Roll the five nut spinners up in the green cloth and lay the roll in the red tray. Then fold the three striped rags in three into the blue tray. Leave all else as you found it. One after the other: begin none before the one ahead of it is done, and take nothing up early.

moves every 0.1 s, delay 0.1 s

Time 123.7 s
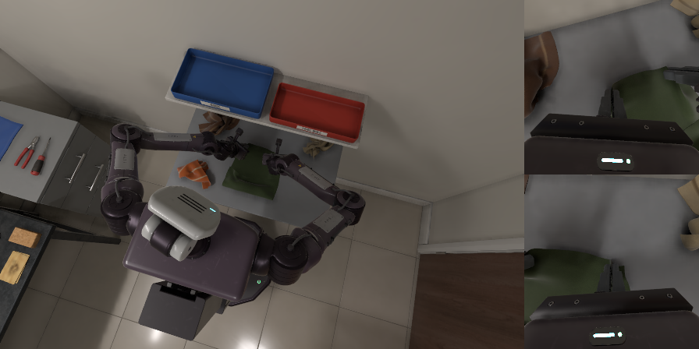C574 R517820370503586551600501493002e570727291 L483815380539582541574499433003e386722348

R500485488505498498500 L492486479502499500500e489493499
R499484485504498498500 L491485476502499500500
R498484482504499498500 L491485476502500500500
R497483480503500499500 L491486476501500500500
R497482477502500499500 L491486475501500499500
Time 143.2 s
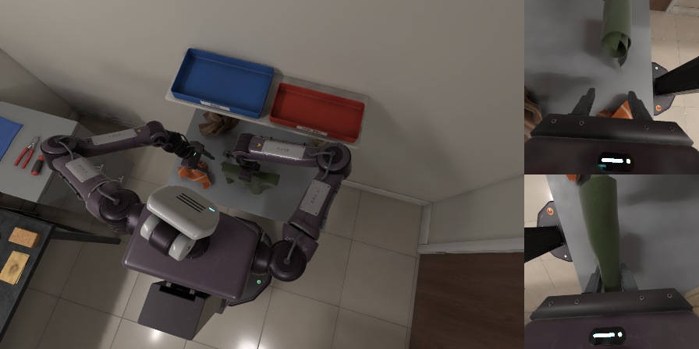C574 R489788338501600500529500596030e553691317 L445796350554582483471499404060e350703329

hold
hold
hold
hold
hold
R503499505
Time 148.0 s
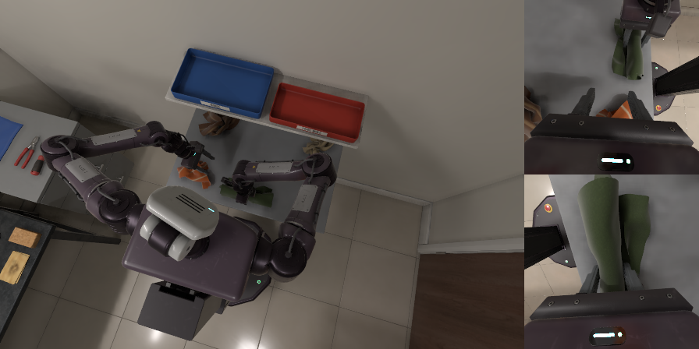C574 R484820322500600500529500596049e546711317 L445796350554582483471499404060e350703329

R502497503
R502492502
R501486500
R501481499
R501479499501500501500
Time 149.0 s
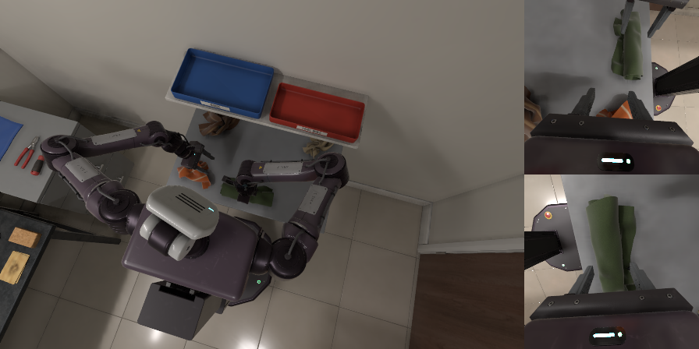C574 R484808322493599511528491595067e556705314 L445796350554582483471499404060e350703329

R501496492511499507500
R501498495507499504500
hold
hold
hold
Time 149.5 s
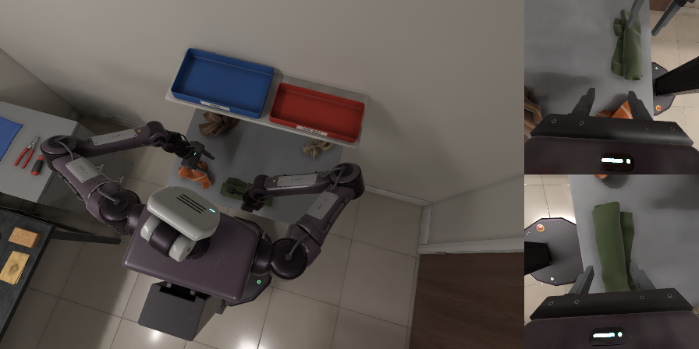C574 R485807319483595527528479593067e565705307 L445796350554582483471499404060e350703329

R499502498497501498495
R498504498494501496500
R497505499493501495500
R497505499493501495500
R498505499493501495495
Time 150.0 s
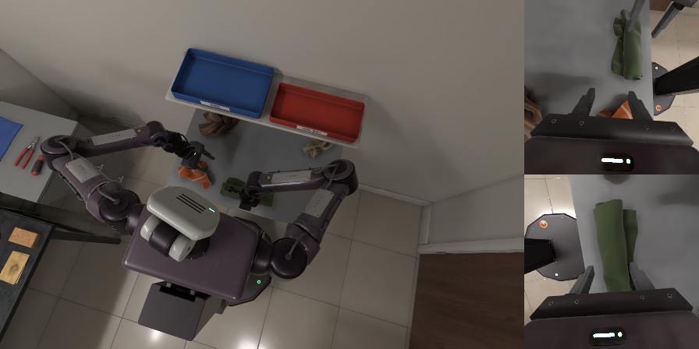C574 R484808318488597520529484595061e560706311 L445796350554582483471499404060e350703329

R499504499494501495500
R499504499495501496495
R500504499496501497500
R500504499496500497495
R500504499496500497500
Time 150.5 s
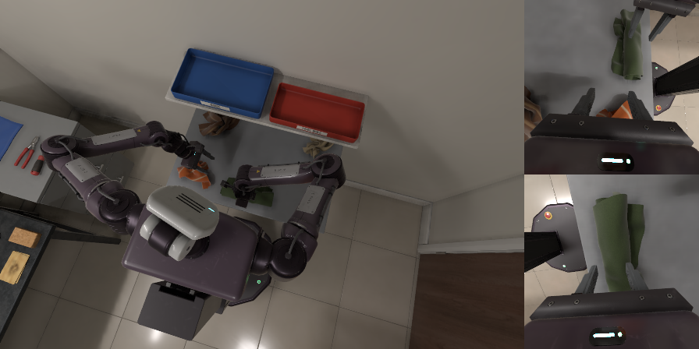C574 R483811319496600509530492595051e552708315 L445796350554582483471499404060e350703329

R500504499497500497495
R500503499498500497500
R500502500499500498495
hold
R501499499500500500495
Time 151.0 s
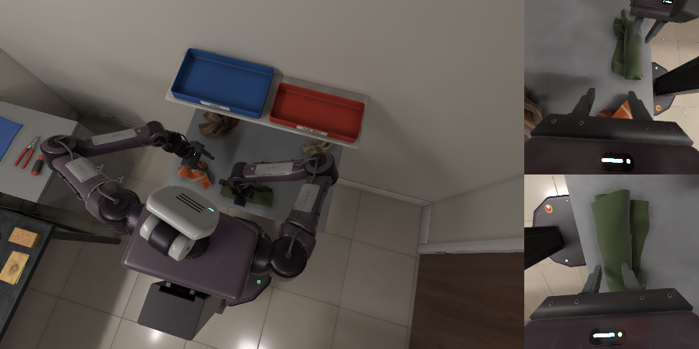C574 R483813319501600504529496596036e547709317 L445796350554582483471499404060e350703329

hold
R500499499500500500495
R500500499
R500500499500500501495
R501500499
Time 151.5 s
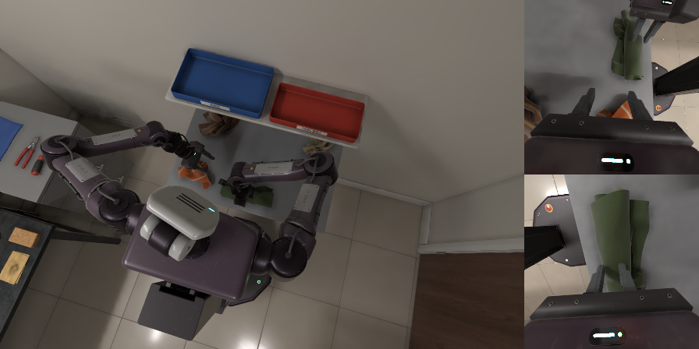C574 R483813319502600503529496596026e547709317 L445796350554582483471499404060e350703329

R501501499500500500495
hold
R500501499500500500495
R501501499
R501501499500500500497
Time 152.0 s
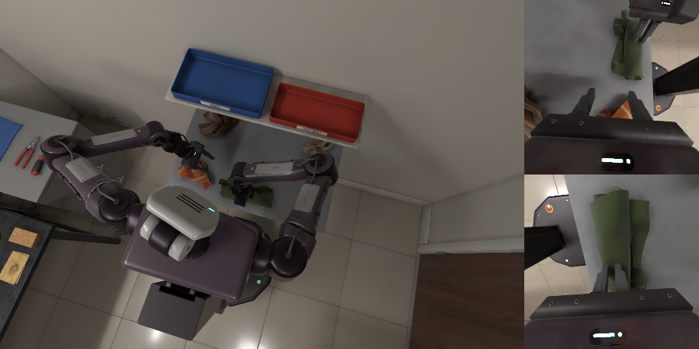C574 R483814319501600503529497596012e547710317 L445796350554582483471499404060e350703329

hold
R500501498500500500497
hold
R501500498500500500507
hold
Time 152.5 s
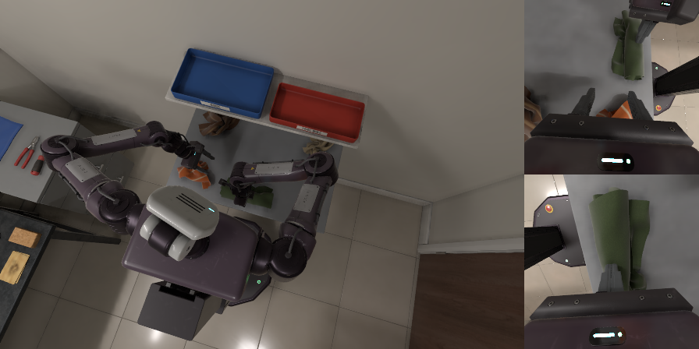C574 R482814319501600503529497596000e547710317 L445796350554582483471499404060e350703329

R501501499
hold
hold
hold
hold
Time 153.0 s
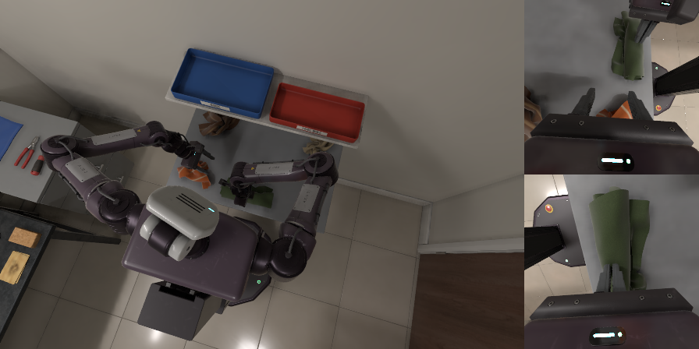C574 R483814319501600503529497596004e547710317 L445796350554582483471499404060e350703329

hold
hold
hold
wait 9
R501501500
R502500503
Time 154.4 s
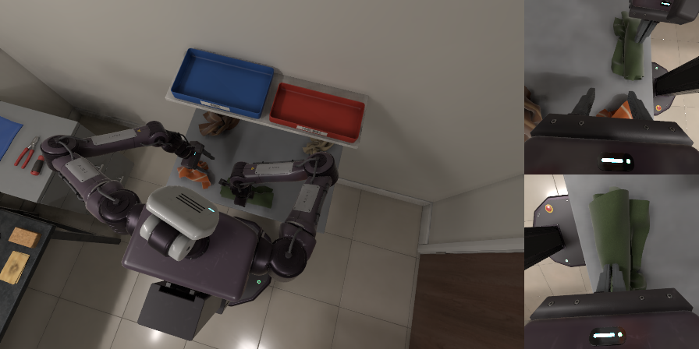C574 R483814319501600503529497596004e547710317 L445796350554582483471499404060e350703329

R503500506
R503501507
R502500506
R502500506
R503501507
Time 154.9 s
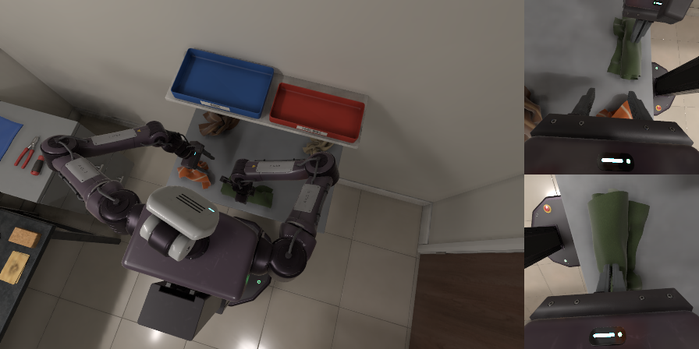C574 R484814322501600503529497596004e548709317 L445796350554582483471499404060e350703329

R503500507
R503500507
R503501507
R503501506
R503500506
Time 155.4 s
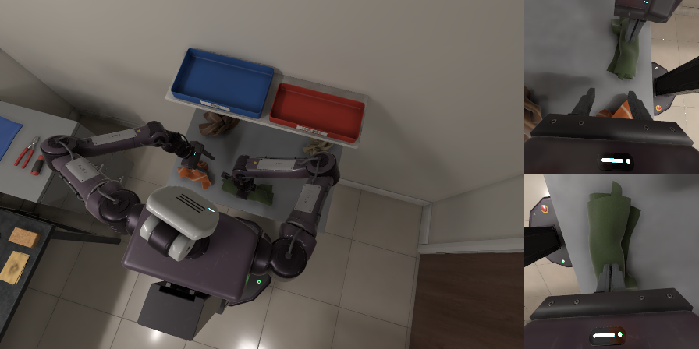C574 R485814326501600503529497596004e548709317 L445796350554582483471499404060e350703329

R503500506
R503501506
R503501506
R503501506
R503501506
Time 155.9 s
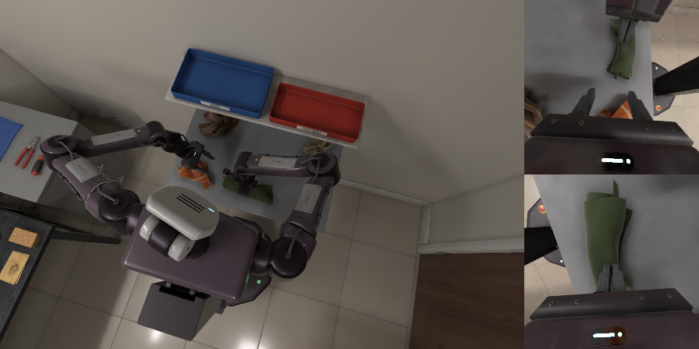C574 R486814330501600503529497596004e549708317 L445796350554582483471499404060e350703329

R503501506
R503500506
R503500506
R503501506
R502500506
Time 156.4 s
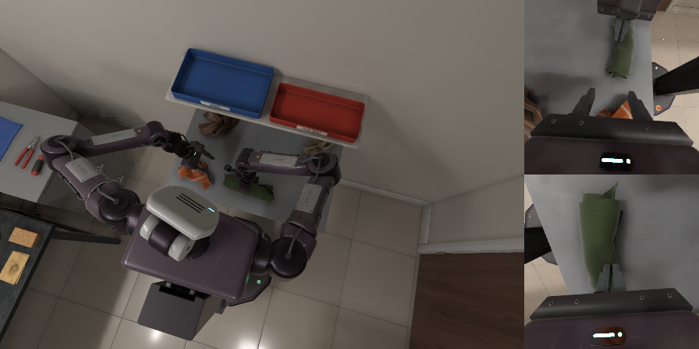C574 R487814334501600503529497596004e549708317 L445797350554582483471499404060e350703329

R501499503
hold
hold
R500494498
R500489496
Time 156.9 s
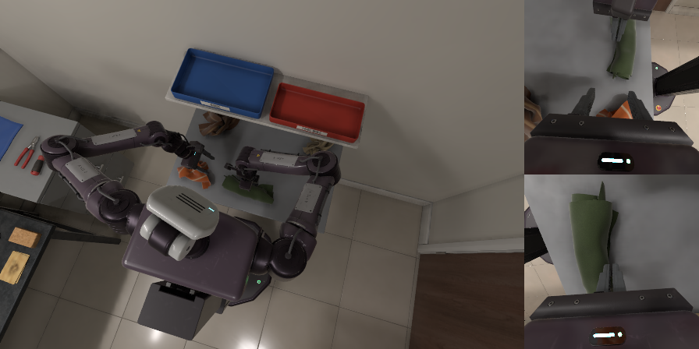C574 R488814335501600503529497596004e549707317 L445796350554582483471499404060e350703329

R500488490
R500490484501500500500
R500494480
R500499479
R500503480
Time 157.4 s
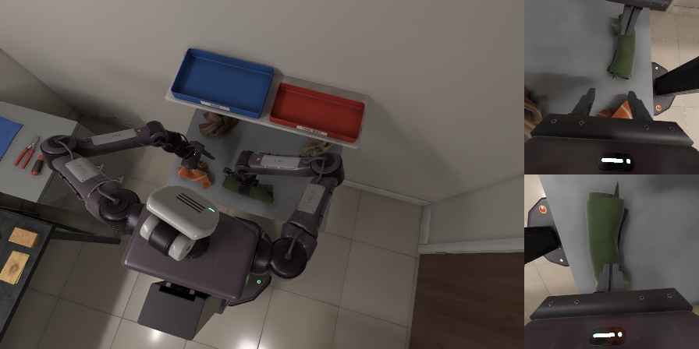C574 R487809328501600504529496596004e551706316 L445796350554582483471499404060e350703329

R501505483
R501506489
R500508496
R500508498
R500506499
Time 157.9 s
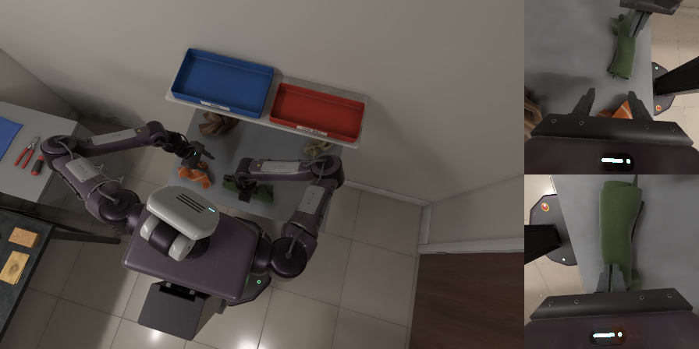C574 R487812323501600504529496596004e552709315 L445796350554582483471499404060e350703329

R501503499
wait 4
R500500499
hold
R500501499
hold
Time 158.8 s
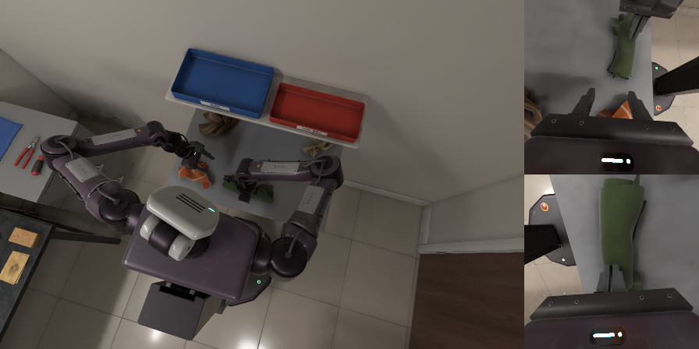C574 R487814323501600504529496596004e551710315 L445796350554582483471499404060e350703329

R501500499
hold
hold
hold
hold
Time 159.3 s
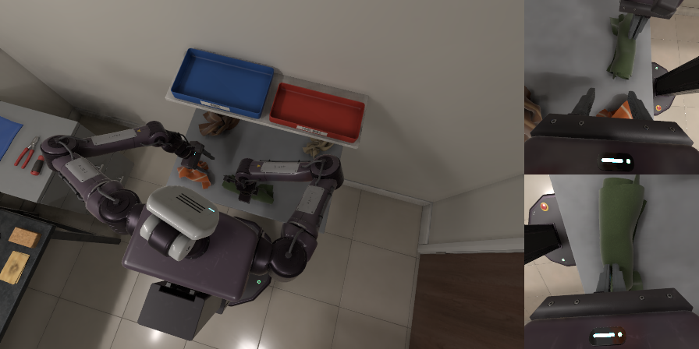C574 R487814323501600504529496596004e552710315 L445796350554582483471499404060e350703329

hold
hold
R501501501
R502501503
R502500505
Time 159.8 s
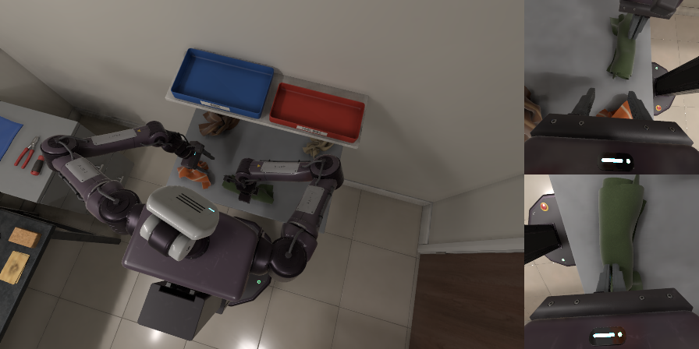C574 R487814323501600504529496596004e552710315 L445796350554582483471499404060e350703329

R503500506
R503500507
R503501507
R503501506
R503501507
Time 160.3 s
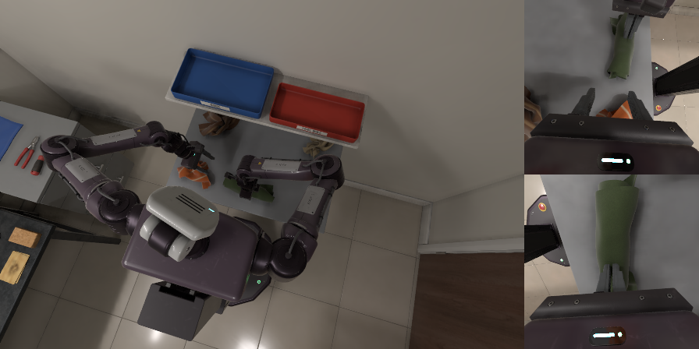C574 R488814326501600504529496596004e552709315 L445796350554582483471499404060e350703329

R503501507
R503501506
R502501506
R502501506
R502500506
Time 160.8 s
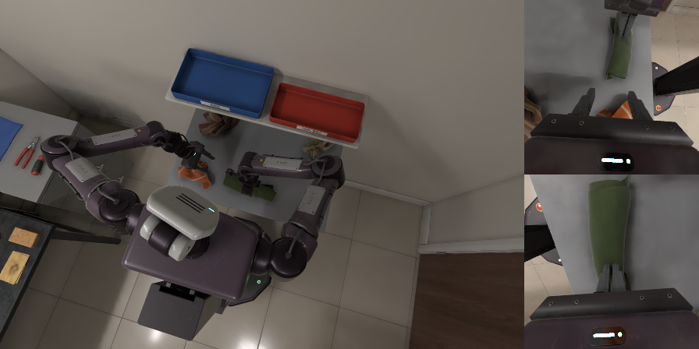C574 R489814330501600504529496596004e552709315 L445797350554582483471499404060e350703329

R502500506
R502500506
R502500506
R503500506
R503500506
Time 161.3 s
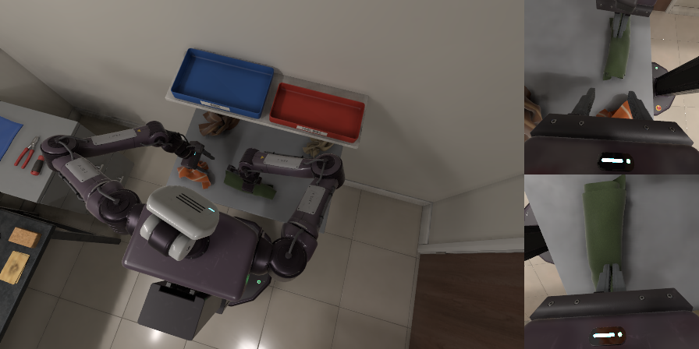C574 R490814334501600504529496596004e552708315 L445796350554582483471499404060e350703329

R503500506
R503501506
R502501504
hold
hold
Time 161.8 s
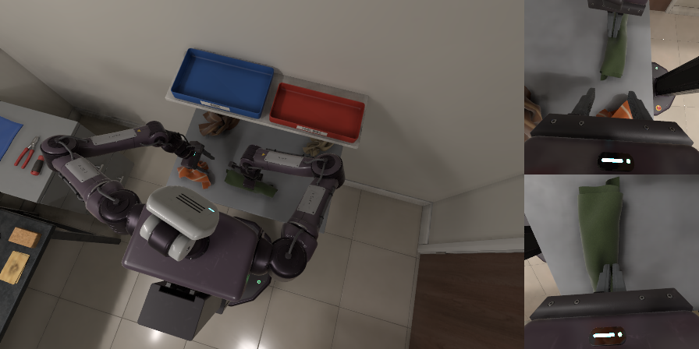C574 R491814338501600504529496596004e552708315 L445796350554582483471499404060e350703329

hold
hold
R500495497
R500490495
R497489490
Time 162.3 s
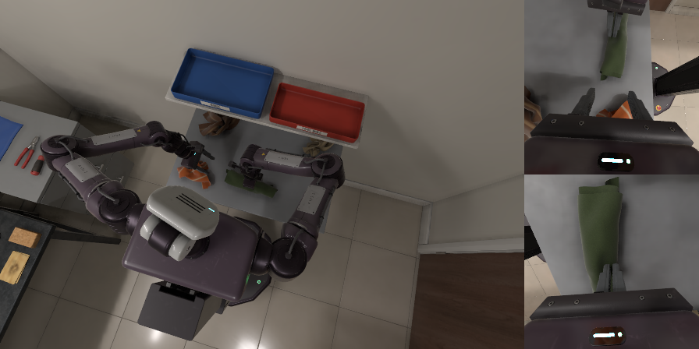C574 R491813338501600504529496596004e552708315 L445797350554582483471499404060e350703329

R495491485499500500500
R494496483
R494502484
R497507490
R499508495
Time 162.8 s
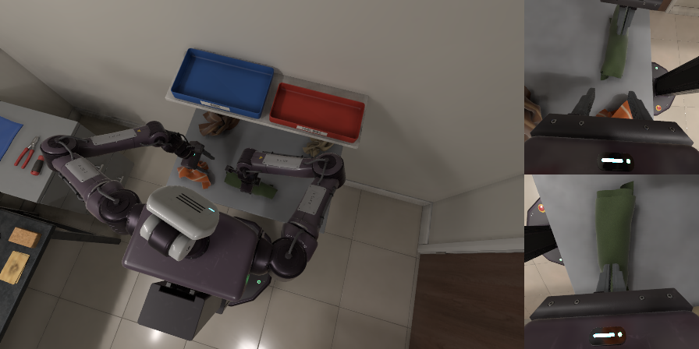C574 R489810331501600503529497596004e552708315 L445796350554582483471499404060e350703329

R500508498
R500506499
R500503499
R501501499
hold
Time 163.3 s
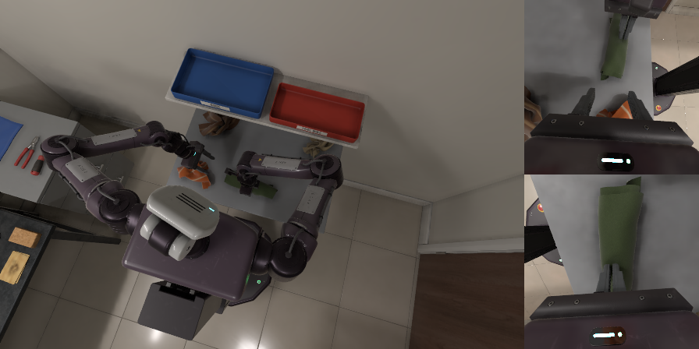C574 R488814330501600503529497596004e551710315 L445796350554582483471499404060e350703329

hold
hold
hold
hold
hold
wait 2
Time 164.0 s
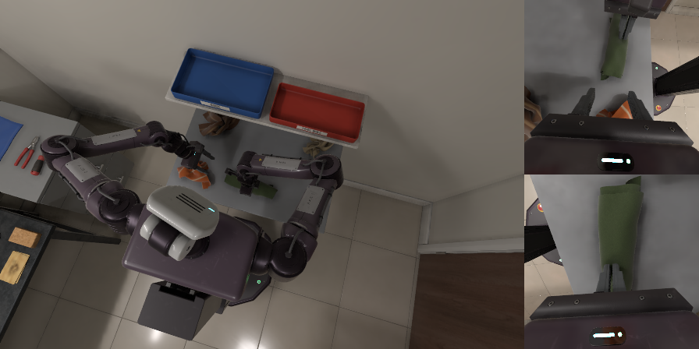C574 R488814330501600503529497596004e552710315 L445796350554582483471499404060e350703329

R500501499
hold
hold
R501499499
hold
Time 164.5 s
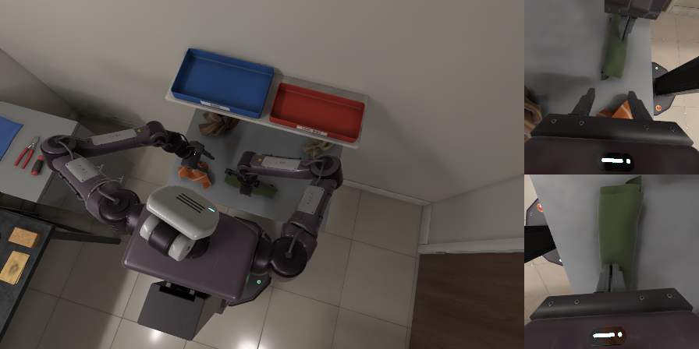C574 R488814330501600503529497596004e551710315 L445796350554582483471499404060e350703329

R501500499
hold
hold
hold
hold
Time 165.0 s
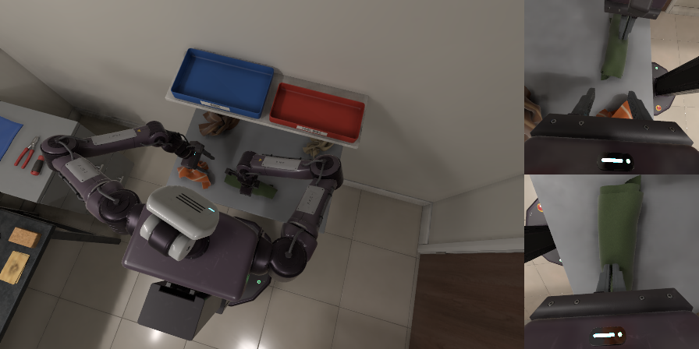C574 R488814330501600503529497596004e552710315 L445796350554582483471499404060e350703329

R501500502
R502500505
R503500506
R503500507
R503500507
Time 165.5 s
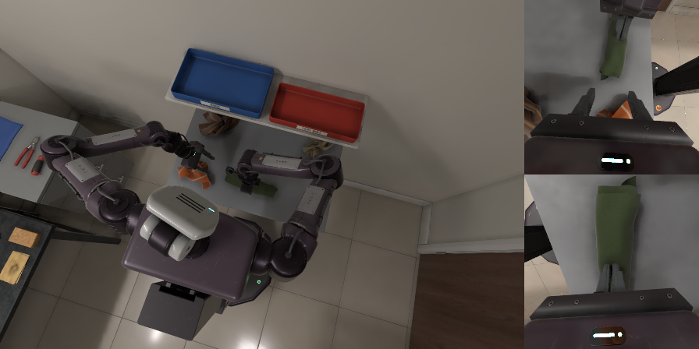C574 R489814332501600503529497596004e552710315 L445796350554582483471499404060e350703329

R503501506
R503500506
R503500506
R502500507
R502500507
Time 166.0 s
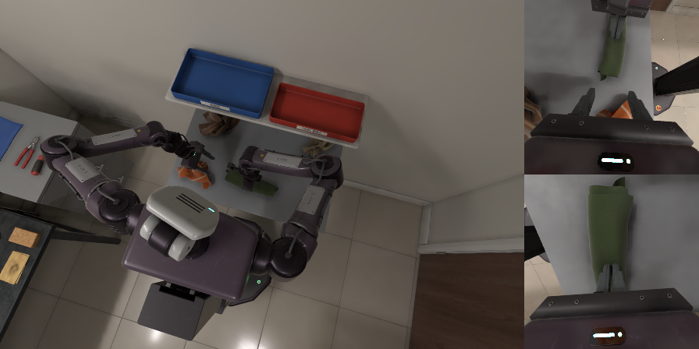C574 R490815336501600503529497596004e552709315 L445796350554582483471499404060e350703329

R503500506
R503500506
R503501506
R502501506
R502500506
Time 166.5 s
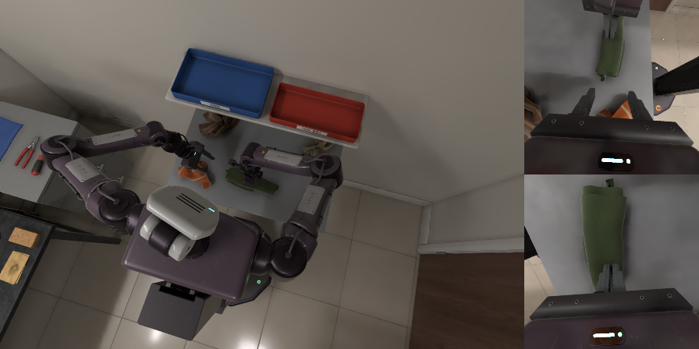C574 R491815340501600503529497596004e551709315 L445796350554582483471499404060e350703329

R502500507
R503500507
R503501506
R502501505
R502501504
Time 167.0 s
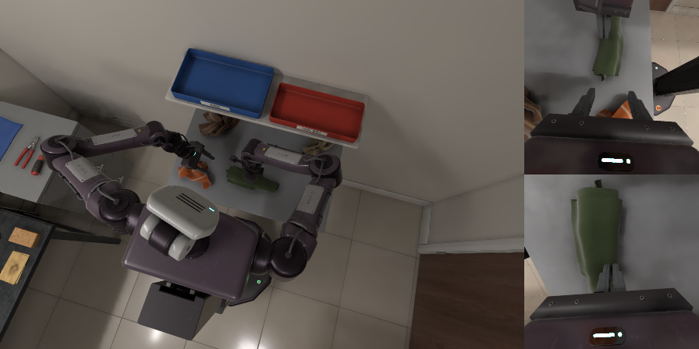C574 R493815344501600503529497596004e551709316 L445796350554582483471499404060e350703329

hold
hold
hold
hold
hold
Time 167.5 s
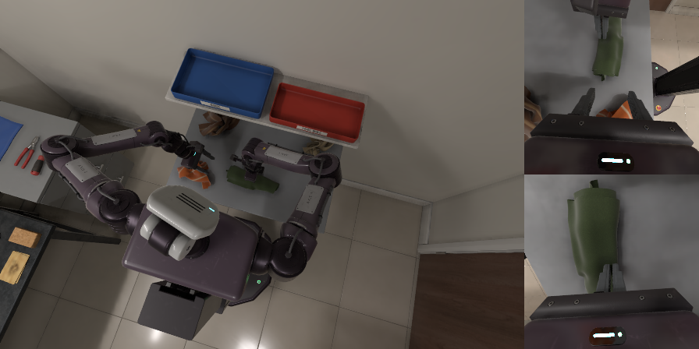C574 R493816345501600503529497596004e550709316 L445796350554582483471499404060e350703329

hold
R500494498
R500489497501500500500
R500487496
R499488494
R497492491
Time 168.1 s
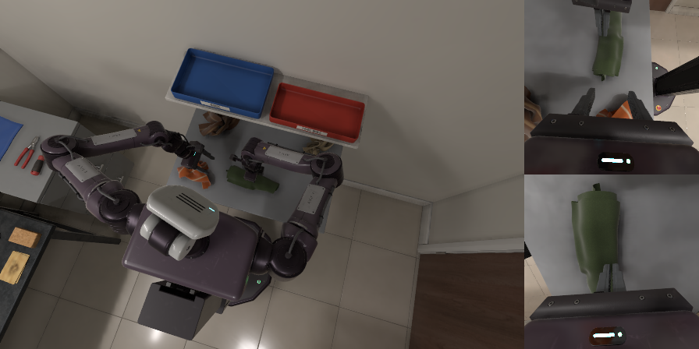C574 R493812345501600504529496596004e552707316 L445796350554582483471499404060e350703329

R496497491500499500500
R497500494
R499500497
hold
hold
